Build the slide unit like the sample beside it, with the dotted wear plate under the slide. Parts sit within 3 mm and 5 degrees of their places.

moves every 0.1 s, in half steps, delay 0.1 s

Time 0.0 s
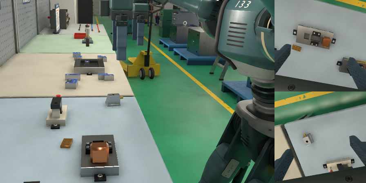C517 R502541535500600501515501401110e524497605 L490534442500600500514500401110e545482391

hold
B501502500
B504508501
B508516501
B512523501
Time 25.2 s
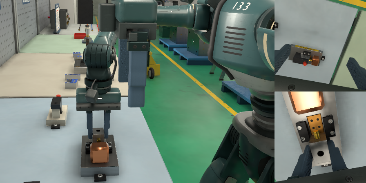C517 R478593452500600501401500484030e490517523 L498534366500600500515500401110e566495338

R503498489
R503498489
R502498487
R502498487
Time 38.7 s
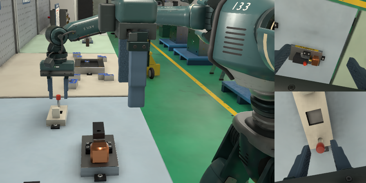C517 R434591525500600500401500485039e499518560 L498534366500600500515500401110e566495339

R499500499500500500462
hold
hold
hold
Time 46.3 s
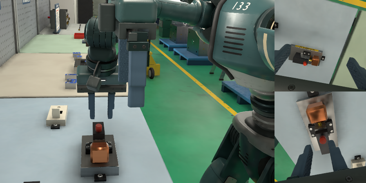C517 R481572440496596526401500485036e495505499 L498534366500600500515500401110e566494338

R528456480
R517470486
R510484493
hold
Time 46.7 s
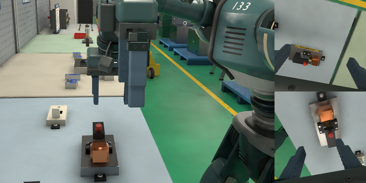C517 R487562435496596526401500485060e497500495 L498534366500600500515500401110e566494338

hold
hold
hold
hold
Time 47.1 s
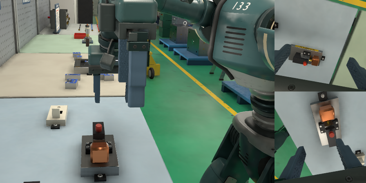C517 R488561435496596526401500485060e497500495 L498534366500600500515500401110e566494338

hold
hold
hold
hold
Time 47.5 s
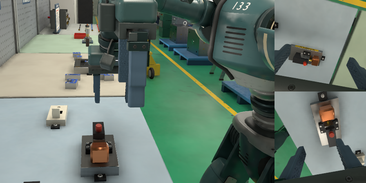C517 R488561435496596526401500485060e497500495 L498534366500600500515500401110e566494338

done
